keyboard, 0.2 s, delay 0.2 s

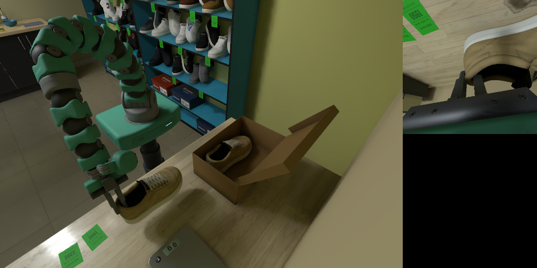R -270 601 341, 34 83 -44, 73 7 68, 15. Camera 750, -2 66 75, 100 3 0

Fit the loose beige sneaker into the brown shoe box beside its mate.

> d29 r34 w13 q1 x15
